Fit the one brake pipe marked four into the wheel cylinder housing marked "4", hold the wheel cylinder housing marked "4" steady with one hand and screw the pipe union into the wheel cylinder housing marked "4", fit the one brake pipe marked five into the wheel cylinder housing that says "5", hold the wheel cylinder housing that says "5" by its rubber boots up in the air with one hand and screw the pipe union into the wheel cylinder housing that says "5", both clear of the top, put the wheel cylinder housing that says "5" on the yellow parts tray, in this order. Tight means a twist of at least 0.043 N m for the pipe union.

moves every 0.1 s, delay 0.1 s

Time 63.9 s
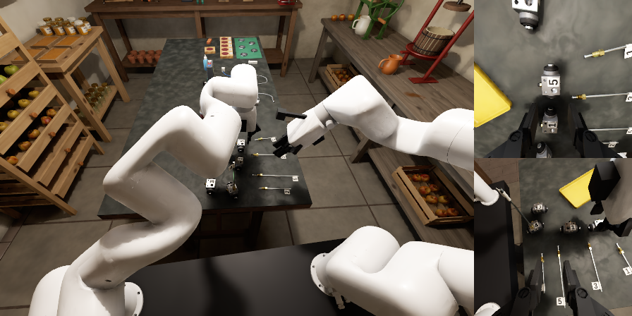C551 R532629363435576500508508599030e600556264 L503646396500600500600500494043e466585297

R492557503507495506500 L500500500500500500500
R491550502505497504500
R493536503 L500500500
R496525502
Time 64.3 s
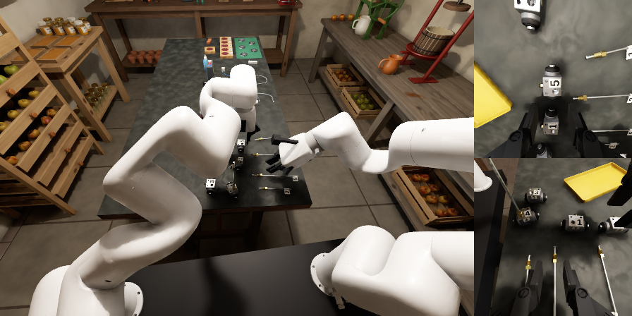C551 R529650364430571501502501600030e597553277 L503646396500600500600500494043e466585296

R498512502
R499505500
hold
hold
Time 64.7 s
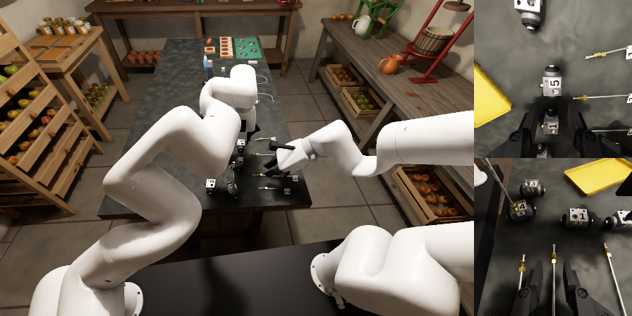C551 R528654364430571502503501600030e595552279 L503646396500600500600500494043e466585297

L500501500
L500505501
L500509501
L499514501
L500515500
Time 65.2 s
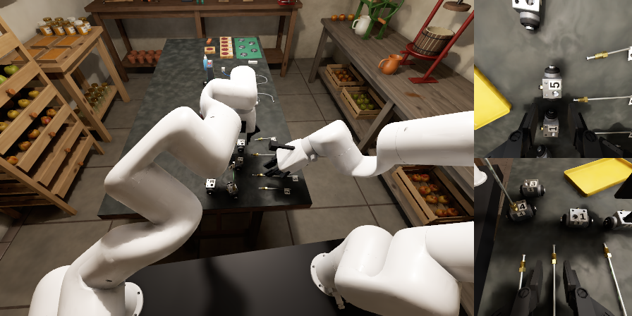C551 R528654364430571502503500600030e596552279 L503649396500600500600500494043e466586297

L501517500
L501516500
L499512500
L500507500
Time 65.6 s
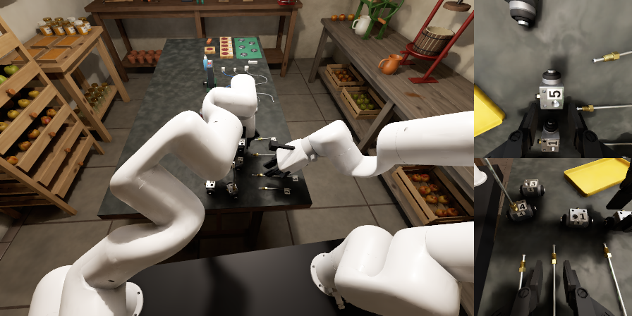C551 R528653364430571502503500600030e596552279 L503656397500600499600500494043e467588297

L501504499
hold
hold
L500499501500500500460
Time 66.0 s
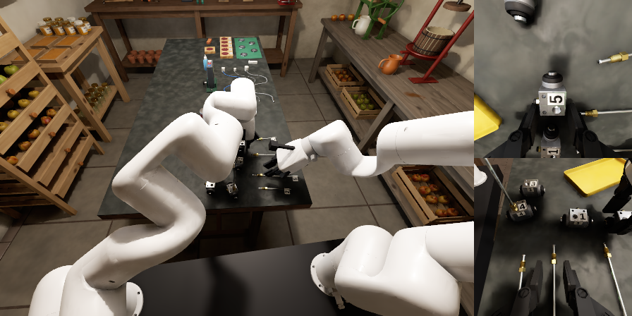C551 R528653364430571502503500600030e596552279 L503657396500600500600500494043e467588296

L500499501500500500460
L500500500500500500460
hold
L500500500
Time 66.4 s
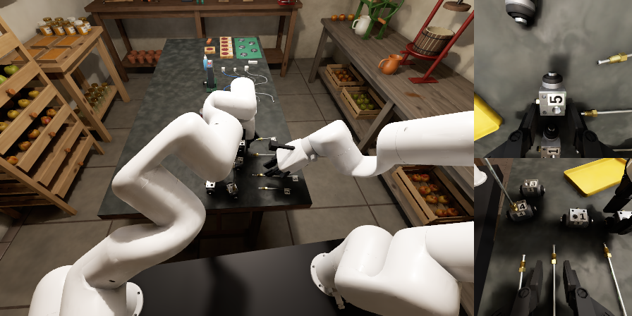C551 R528653364430571502503500600030e596552279 L503657396500600500600500494039e467588296

L500499500500500500467
hold
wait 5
L501496501500498500500
L501493502500494500500
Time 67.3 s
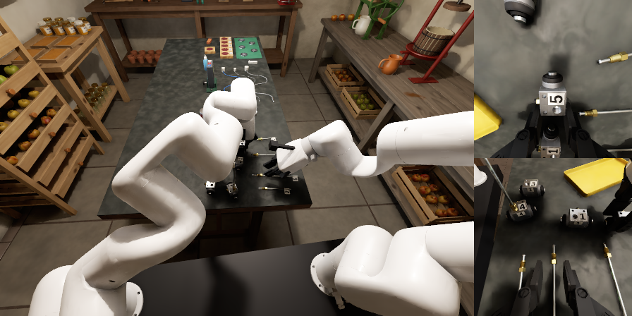C551 R528653364430571502503500600030e596552279 L503657396500600499600500494031e467588297

L502491502501488500500
L503492503501482500500e502504501
L505492502500476500500e502507503
L505495502500473500500
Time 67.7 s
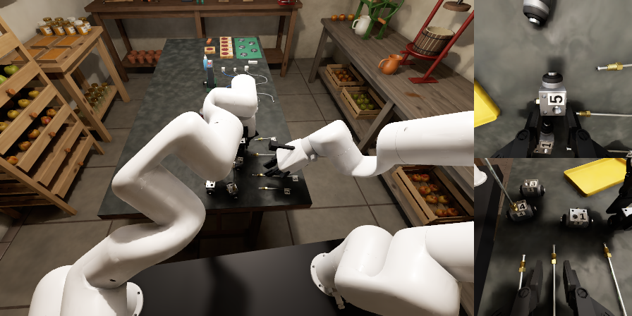C551 R528653364430571502503500600030e596552279 L504654397500600500599500516031e468589298

L504497503500472500500
L505499503500471500500
L504502502500471500500
L505502502501472500500
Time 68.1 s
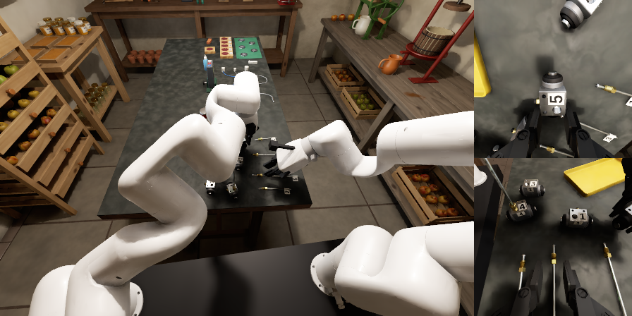C551 R528653364430571502503500600030e596552279 L506653398500600499583500555031e468592299

L503505502501474500500
L503506501500479500500
L502506501500486500500
L502505501500492500500
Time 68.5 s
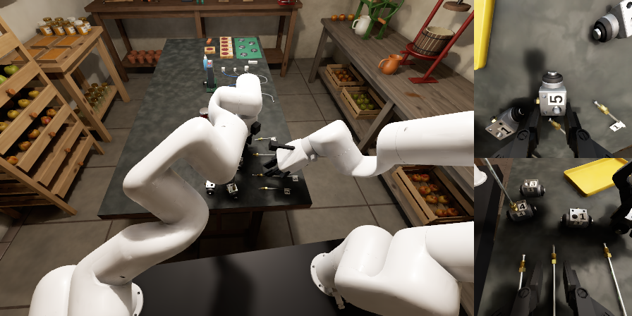C551 R528653364430571502503500600030e596552279 L508655399500600500559500580031e468594300

L501503500500496500500
L500501500
hold
hold
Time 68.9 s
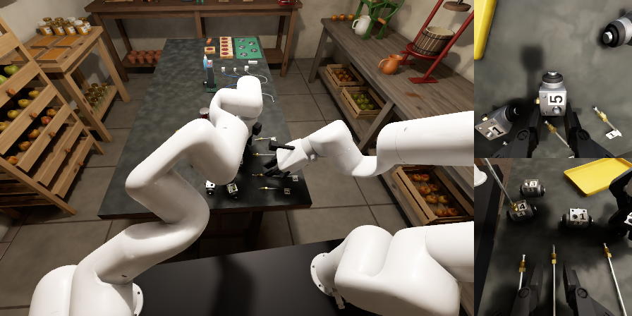C551 R528653364430571502503500600030e596552279 L508657399500600500555500584031e469594300

hold
hold
L500500500500500500512
hold
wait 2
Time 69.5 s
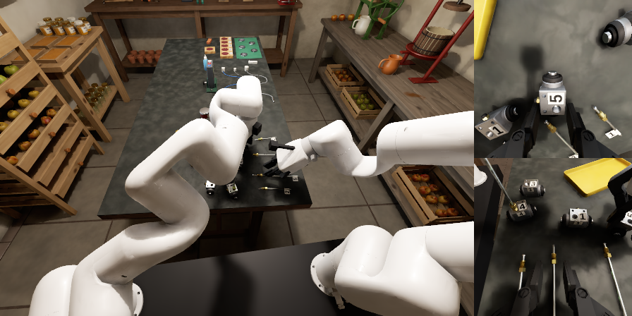C551 R528653364430571502503500600030e596552279 L508656399500600500555500583044e469594300

L499497501e501502500
L498491502
L493482505498500497500
L484473511495500492500
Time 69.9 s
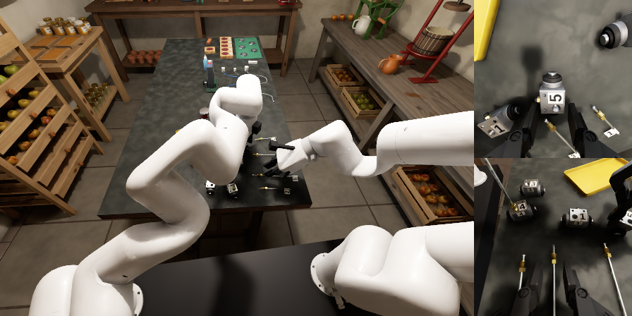C551 R528653364430571502503500600030e595552279 L508654399500600499555500583044e467593302

L473475517493499489500
L470489518491500487500
L476503514492500488495
L484511509495500493500
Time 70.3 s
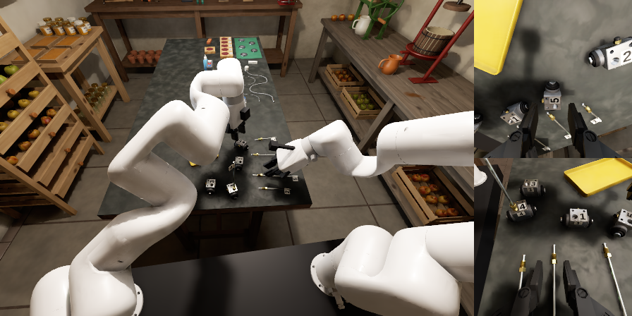C551 R528653364430571502503500600030e596552279 L497647406516598489555500584044e457591312

R500500500 L497510501
L501507500
L498501501500499500500
L499499501
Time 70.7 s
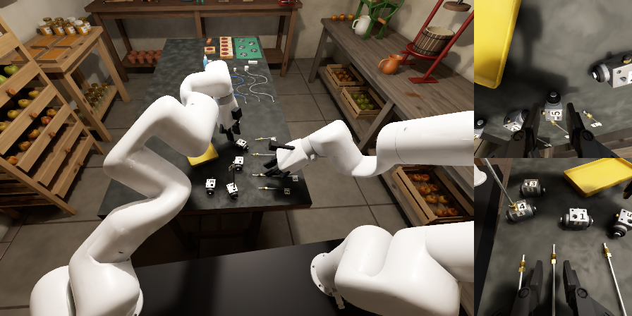C551 R528654364430571502503500600030e595552279 L495650407520597486555500583039e456592313

R500500500
hold
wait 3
L500501500
hold
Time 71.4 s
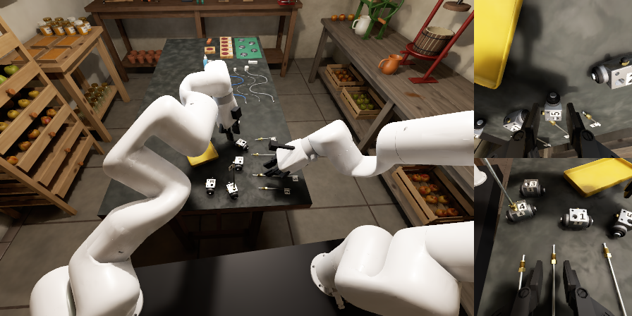C551 R528654364430571502503500600030e595552279 L495650407520597487555500584039e456592313

hold
hold
R500502500 L500503500500500500490
R500503500 L500507499
R500504500 L501512499
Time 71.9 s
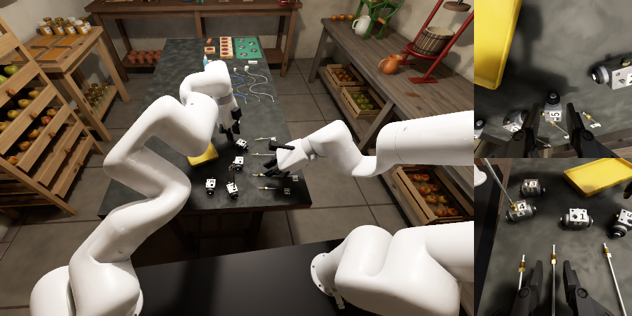C551 R528654364430571502503500600030e595552280 L495651408520597487555500584034e457592313

R501505500 L501514499
R501507501 L502513499
R501507500e501500506 L502511498e507504495
R500506501501500500500e501500505 L503511498
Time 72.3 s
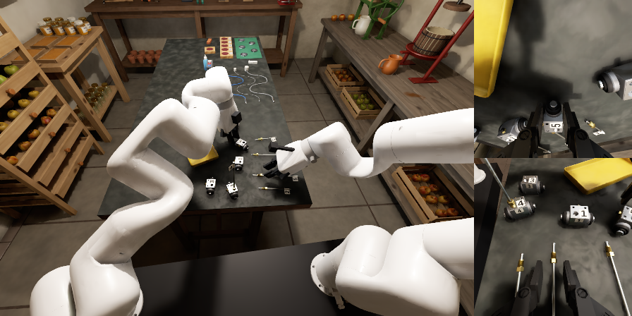C551 R528656364430571502503501600030e594551282 L496656407520597486555500584029e459593312

R501506500 L502511499
R500506500 L500509500
R501506500 L500508500
R500505501
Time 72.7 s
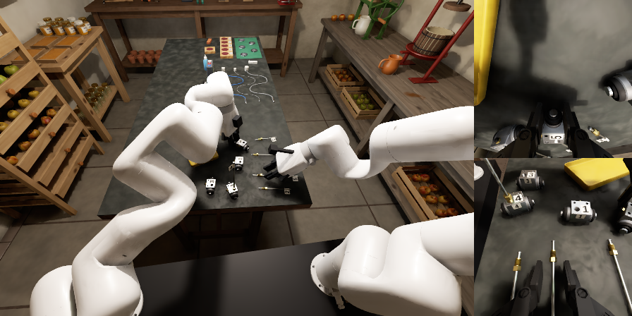C551 R529659364430571502503500600030e593551284 L496660406520597486555500584029e460595312

R500504501
hold
hold
R500500499500500500470 L500501500500500500471
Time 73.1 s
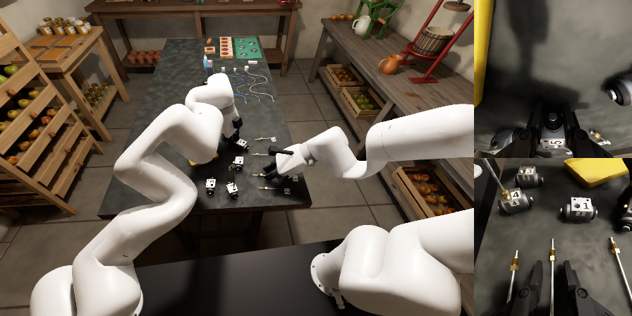C551 R529660365430571502503500600030e592551285 L496661407520597486555500584029e460595312

hold
hold
hold
hold
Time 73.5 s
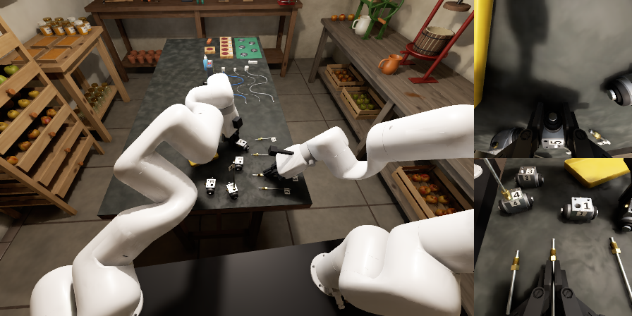C551 R529660364430571502503500600004e592551285 L496661407520597487555500584026e460595312

hold
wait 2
R500494501499501500500 L500497499500499500500
R500485501497503500500 L500492499
R500473502491507500500 L502482497500497500500
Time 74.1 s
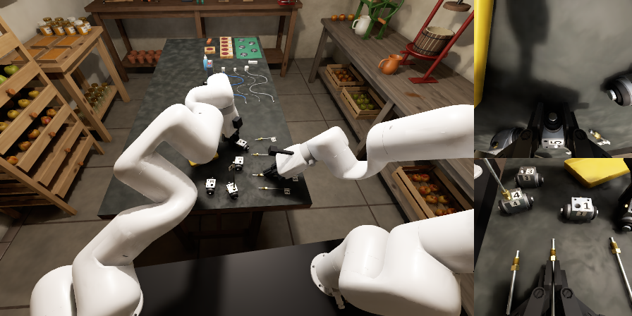C551 R529658364430571502504501600004e594551282 L496661406520597486554501584026e460594311

R501465503485510500500 L503473495501494499500
R502460504480514499500 L505469489501489499500
R502460504476517498500 L505470485500484500500
R501460504474518497500 L507471481499482500500
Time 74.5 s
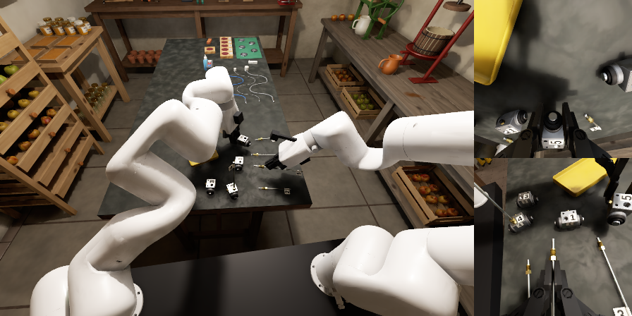C551 R529644366430572498522524595004e596553275 L498650403522597490543500590026e461586304

R501461505473518496500 L507473479500480500500e509482469
R501460505472518495500 L508477476500480500500
R502458506472517495500 L511476474500480500500
R502457507473516494500 L509477475500481500500
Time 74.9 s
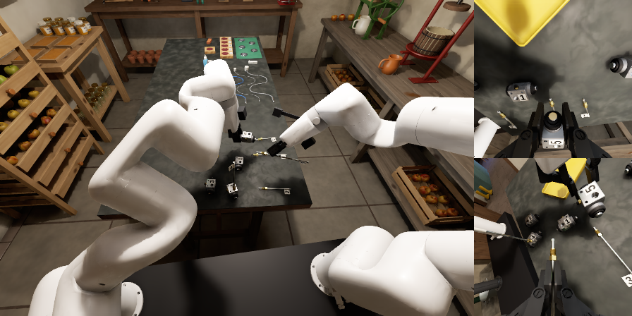C551 R530626368433573489548554569004e592551275 L501639393524597497515499599026e464578289

R502455508473515493500 L509479473499481500500
R501455508473515491500 L510479472499481500500
R500458508473514490500 L510480473500481500500e502492466
R499462507473514489500 L510480472500482500500e502495466
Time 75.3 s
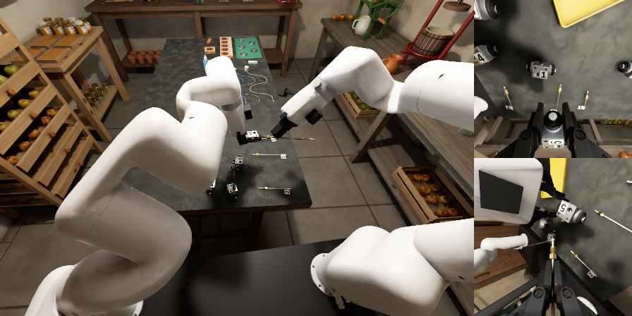C551 R531608371437574475567567531004e584549283 L505630382525597504486500599026e465573274

R499469507473515488500 L510480472500483501500
R498477506474516487500 L510478473500484501500
R497484504475517486500 L510478473499487500500
R496489502475518485500 L509480475499491500500
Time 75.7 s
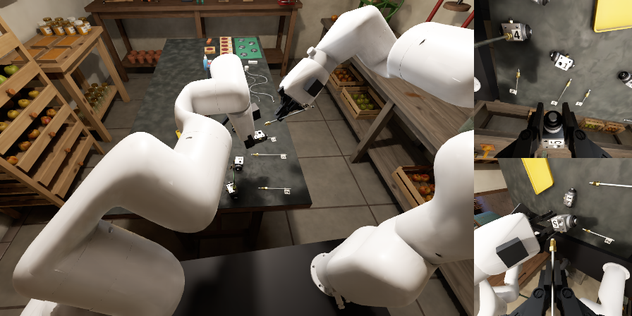C551 R530595374443573462581557489004e576550295 L509622370522597510461499592026e464571261

R496492501476518485500 L507482480500494500500
R495496500477518484500 L505487486
R494499499479518483500 L503492492
R492501497481517484500 L502496496
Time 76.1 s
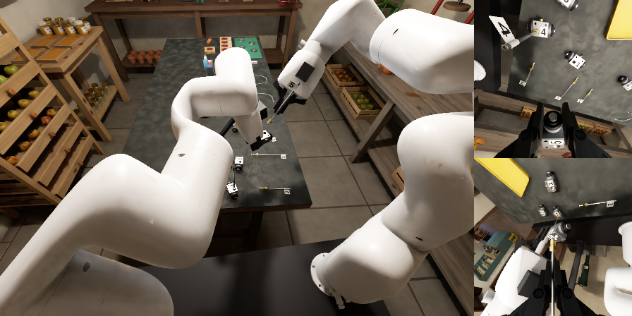C551 R529593374448571452583527451004e570551302 L512616362521597511454500589026e463571256

R490502495485515487500
R490503493490510491500
R491503492494505495500
R495502495498502498500
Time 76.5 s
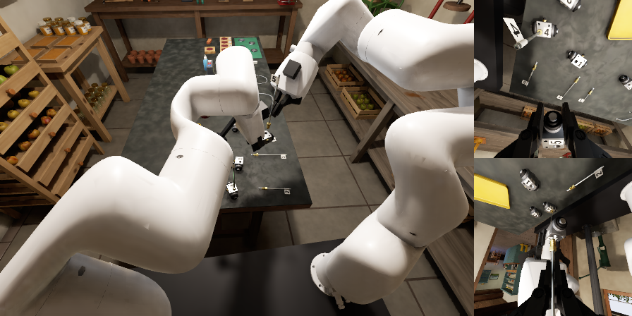C551 R525593371451569447575502433004e569551303 L512615362521597511455500589026e463570255

hold
R500499500 L500499500
hold
hold
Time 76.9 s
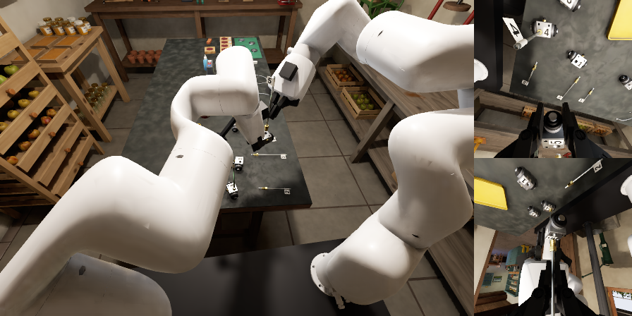C551 R524594371451569447574501432004e570551302 L512615362521597511455500589026e463570255

R500502500499500500500
R500504500
R501506500
R501506500
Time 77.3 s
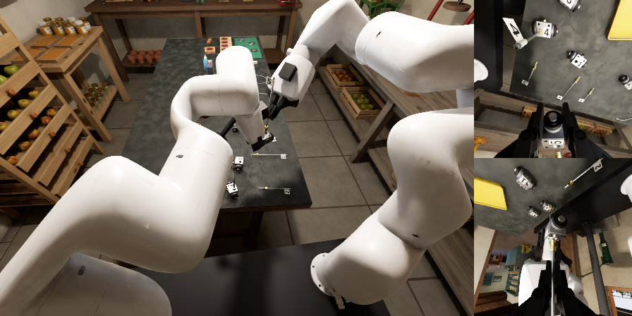C551 R524595371451569446574500433004e570551302 L512615362521597511455500589026e463570255

R500507500
R499507500
R500505500
R500504500500500500514
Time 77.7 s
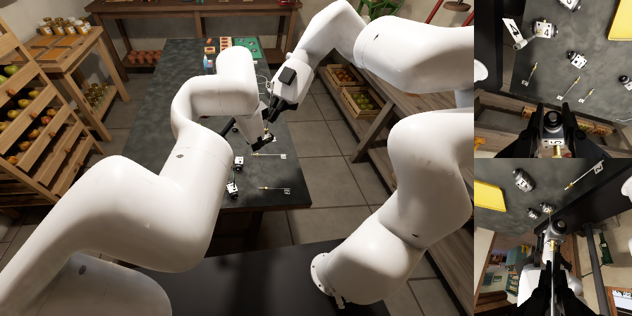C551 R524598371451569446574500432004e570551302 L512615362521597511455500589026e463571256

hold
hold
hold
R500500500500499500500
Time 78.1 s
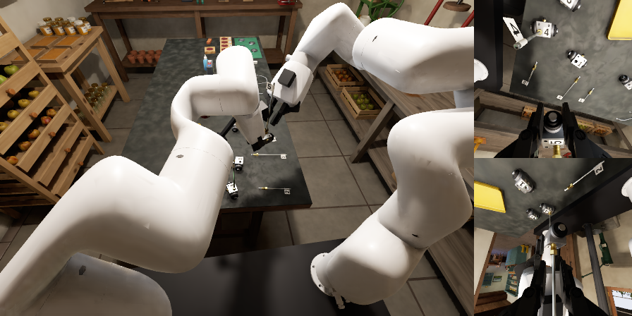C551 R524598371451569446574500433020e570551302 L512615362521597511455500589026e463570255

R499501498498493501500
R497504497496486503500
R495508496495478504500
R495509496494471503500
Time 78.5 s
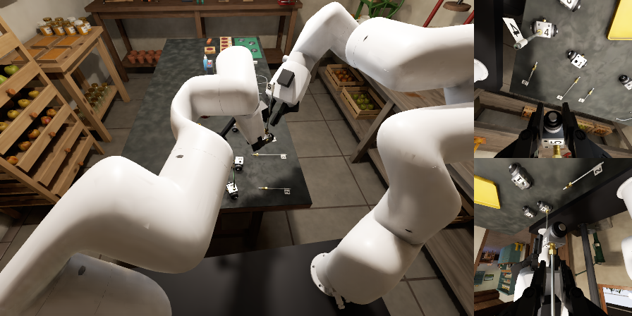C551 R523599370457566438582500443020e564554310 L512615362521597511455500589026e463570255

R495509496493467502500
R496509497494468501500e471529537
R499507498497474501500 L500499500
R498506499498480500500
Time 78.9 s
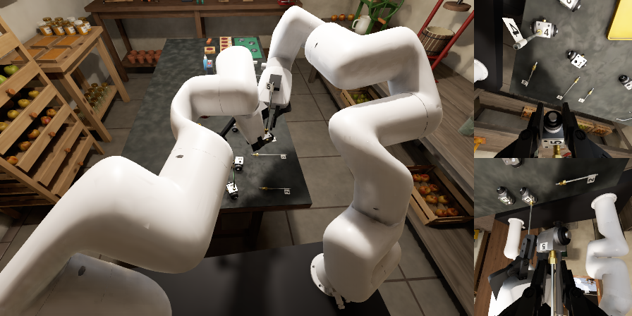C551 R522603368488560421599500485020e553565324 L512615362521597511455500589026e463570255

R500503499499489499500
hold
R500499500500499500500
R500500500
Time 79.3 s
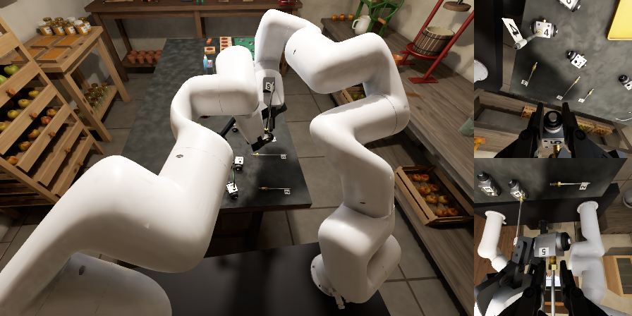C551 R521604368499559419600500498020e551567327 L512615362521597511455500589026e463570256

R500501500500502500480
R501500500500510500500
R501499500501521501500
R501499499501534501500
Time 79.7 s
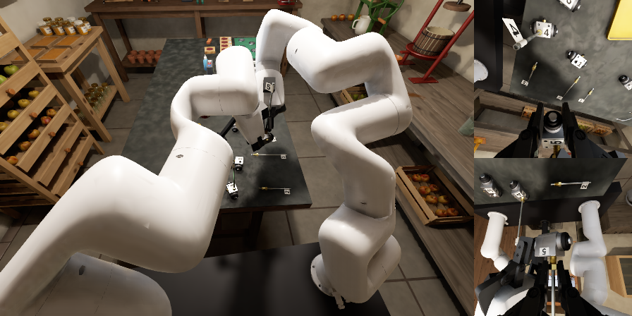C551 R521604368491559419599500489012e554564323 L512615362522597511455500589026e463570255

R501499499501544501500
R501499500500548501500 L500499500500499501500
R501499500500550501500
R501499499500551501500
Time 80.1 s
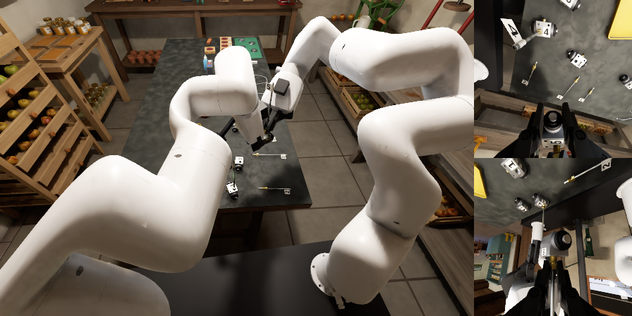C551 R521604368444559441573501432011e572551299 L512615362522597511455500589026e463570255

R501499498499550501500
R500500498499549501500
R500499498500548500500
R499499498500545500500
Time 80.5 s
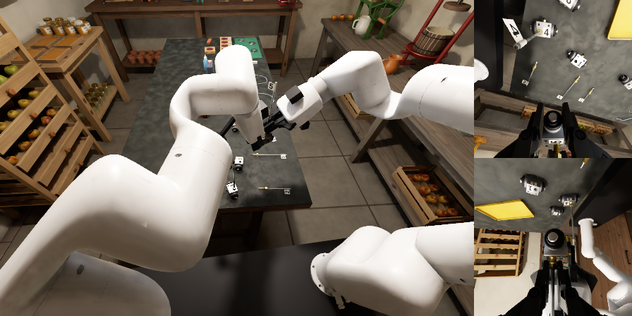C551 R521604368419558492510501400010e594554265 L512615362522597511455500589026e463570256

R500499498500542501500
R500500499500534501500
R500500498500525500500
R500499499500513500500
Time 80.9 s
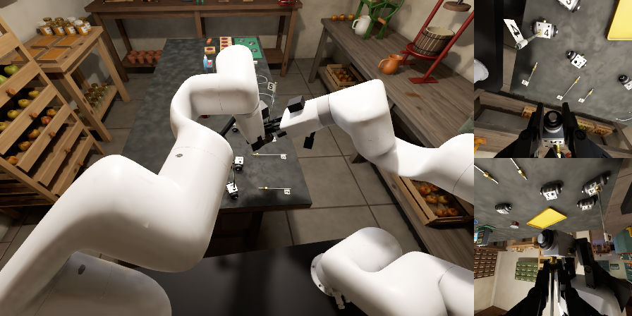C551 R522604368427558537455500411010e594564243 L512614362521597511455500589026e463570256

R500499499500502500510
R499499500500489499500
R498499500499476497500
R499500502499461495500
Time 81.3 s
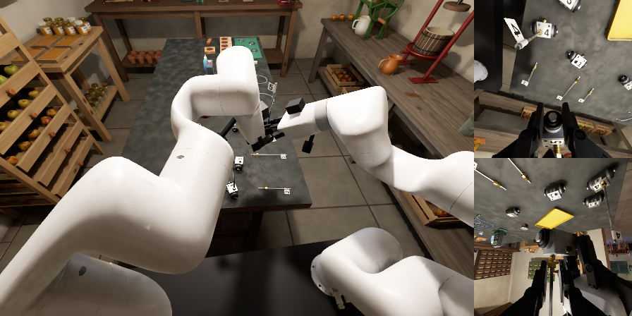C551 R521604367426559534459501409021e594561248 L512615362521597511454500589026e463571255

R500500501499449494500 L500499500500500499500
R502502502500444494500
R501501501500442496500
R501501500499442498500
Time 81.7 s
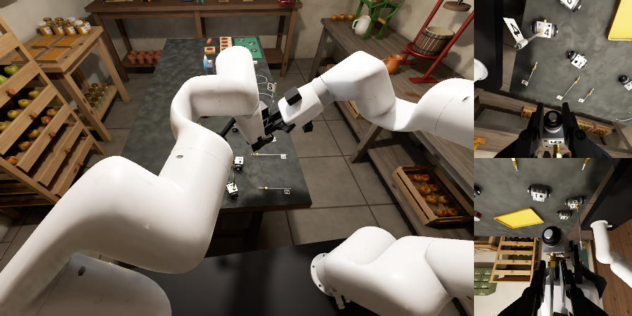C551 R521604368427565479530502405021e584550282 L512615362522597511454500589026e463570255

R500501500498442500500
R499501500496441501500
R498502500494442501500
R499502500493453501500
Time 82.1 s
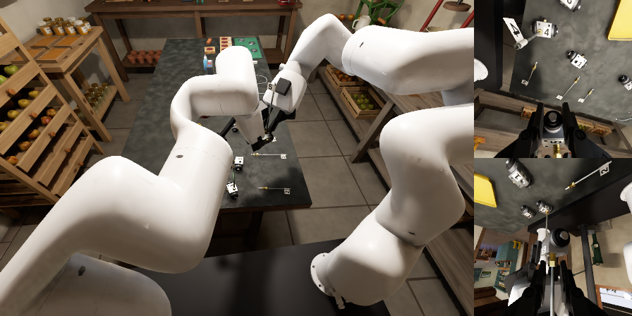C551 R522604368467565432591501458021e559558315 L512615362522597511454500589026e463570255

R499501500493465501500
R501500500495481500500
hold
hold
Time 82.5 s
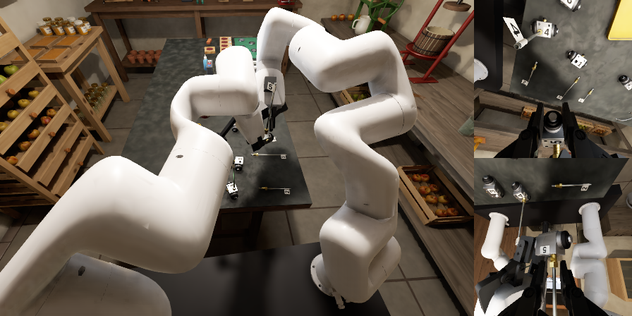C551 R521604368498560420600501498021e552566326 L512615362521597511454500589026e463570255

hold
R500501500500499500500
hold
R500500500500505501480
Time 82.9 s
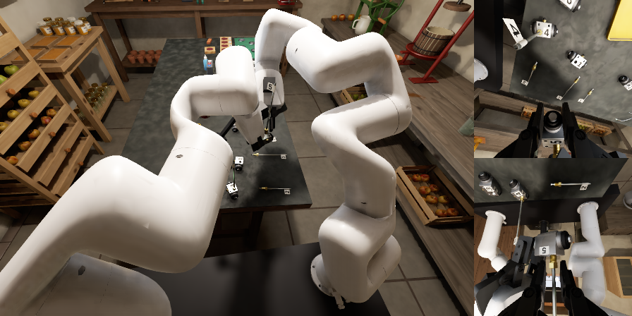C551 R521604368499559420600501499021e552566326 L512615362522597511454500589026e463570255

R500500501499515502500
R503500501498528502500
R502500501499540501500
R501500500499547500500
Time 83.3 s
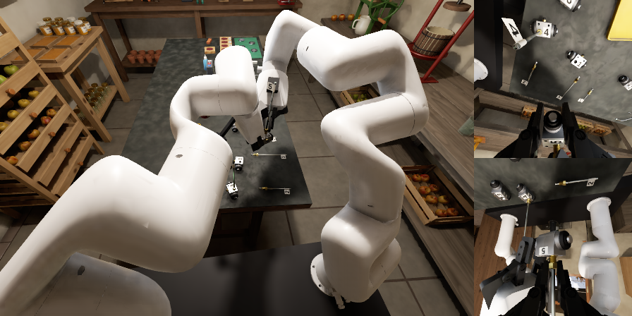C551 R521604368475558422596502471011e560559317 L512615362522597511454500589026e463570255

R501499500499550500500
R501500500499551499500
R501499499500551499500
R500499499500550499500
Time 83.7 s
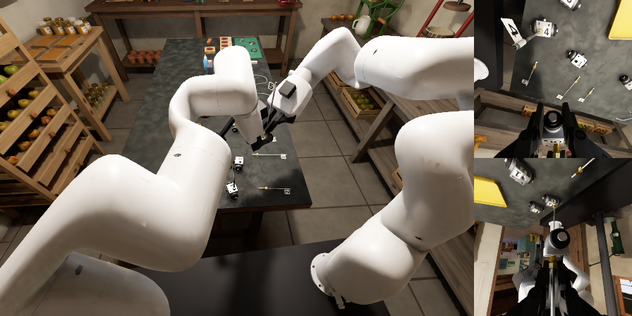C551 R522604368430557458552501415010e581549287 L512615362523597511455501589026e463570256

R500499499499549500500
R500499498499547500500
R500500498500544500500
R500500498500538500500
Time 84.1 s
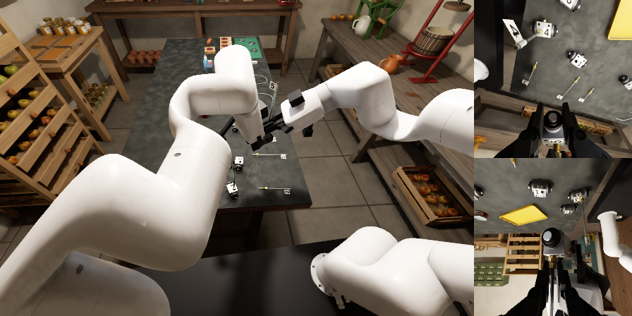C551 R522604368419558512485500401010e594558254 L512614362522597511455500589026e463570256

R500500498500530500500
R500500499501519500500
hold
R499500500500495499510
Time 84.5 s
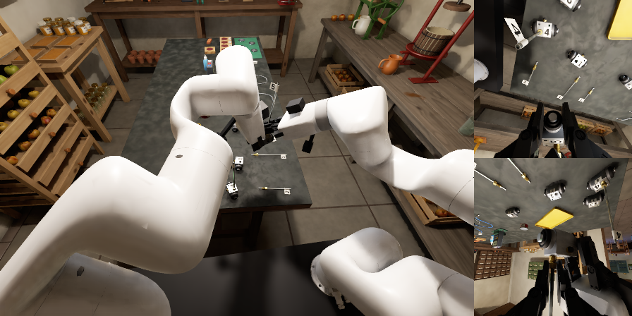C551 R522604368430558541449500414010e592564242 L512615361522597511455500589026e463570255

R499499500499483498500e507487523
R498499500499468496500
R498499500499454494500
R499500500500446494500
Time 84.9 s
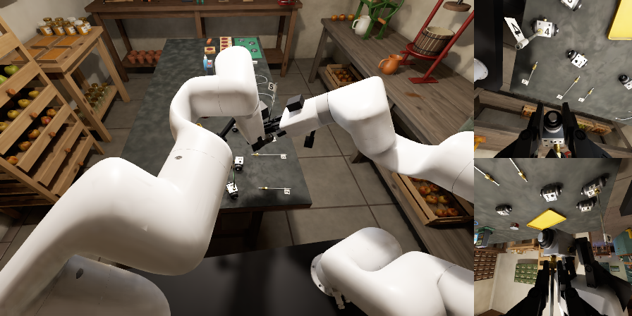C551 R521604368423561516480501402010e593556260 L512615361522597512454500589026e463570255

R500501501501443496500
R501502502501443498500
R500501501499442500500
R499501500497442501500
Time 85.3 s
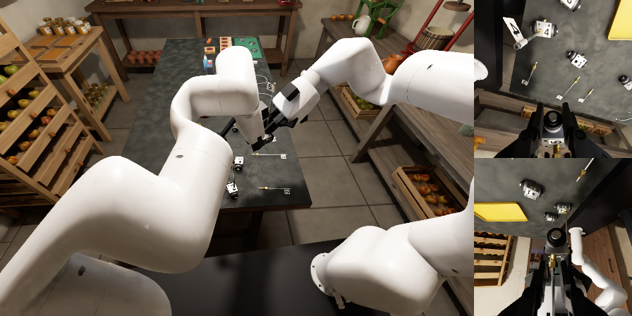C551 R522604368438566458558502419021e574550296 L512615362522597511454500589026e463570255

R498501500495442501500
R498502499494448501500
R499502500493459501500
R500501500494474500500
